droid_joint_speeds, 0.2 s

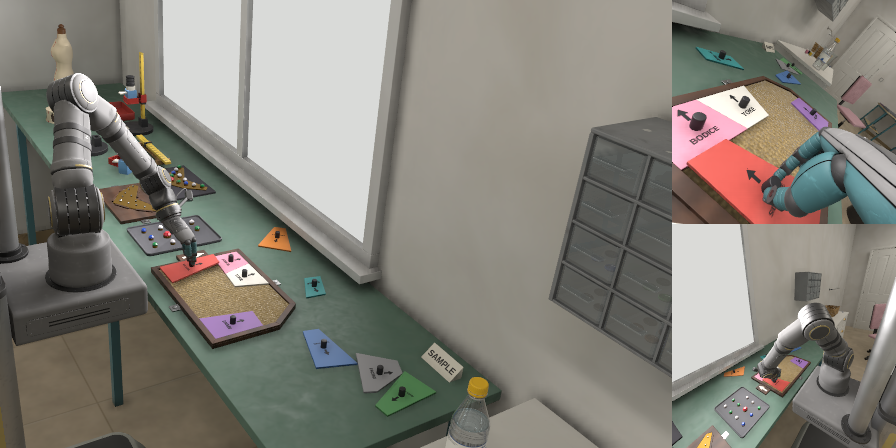R joints -80 38 -44 127 -16 45 144, 353 82 802, 17 -5 -98, 2 -100 5, 3, tips 13 28 105, 13 50 106, 6 37 55. Torso joints 511. Base. Camera -314 -1453 1739, 53 73 -44, 83 -55 9

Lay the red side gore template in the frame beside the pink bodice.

[0.00, 0.03, 0.02, 0.00, 0.02, -0.02, 0.01, 1.00, 0.000, 0.000, 0.000, 0.000, 0.000, 0.000, 0.000, 0.000, 0.000, 0.000, 0.000, 0.000, 0.00]
